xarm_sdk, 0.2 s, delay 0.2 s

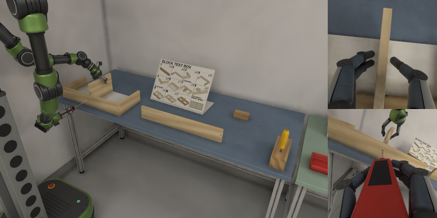R 349 29 51, 100 -1 -3, 1 -86 50, 35, tips 0 -27 145, 12 25 146, -12 25 146. L 680 26 128, 49 3 -87, 1 -100 -3, 34, tips 0 26 146, 12 -25 146, -12 -25 146. Base. Camera -593 -1236 905, 74 44 -50, 50 -86 -1
right.set_servo_cartesian([349.4, 29.2, 50.7, 93.4, -59.8, 86.4])
right.set_gripper_position(235)
right.move_thumb(0.0, -26.6, 144.6)
right.move_index(11.5, 25.3, 145.7)
right.move_middle(-11.5, 25.4, 145.9)
left.set_servo_cartesian([680.1, 25.5, 128.4, -178.1, -29.6, -0.3])
left.set_gripper_position(230)
left.move_thumb(0.0, 26.2, 145.6)
left.move_index(11.5, -25.1, 146.5)
left.move_middle(-11.5, -25.0, 146.4)
base.move(0.0, 0.0, 0.0)

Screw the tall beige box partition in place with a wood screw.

right.set_servo_cartesian([353.5, 29.5, 52.0, 94.0, -59.8, 86.0])
right.set_gripper_position(134)
right.move_thumb(0.0, 11.9, 126.3)
right.move_index(11.5, -8.7, 130.7)
right.move_middle(-11.5, -9.1, 130.2)
left.set_servo_cartesian([680.7, 25.7, 93.0, -178.1, -29.7, -0.2])
left.set_gripper_position(229)
left.move_thumb(0.0, 26.1, 145.6)
left.move_index(11.5, -25.0, 146.5)
left.move_middle(-11.5, -25.6, 146.2)
base.move(-0.1, 0.1, 0.0)
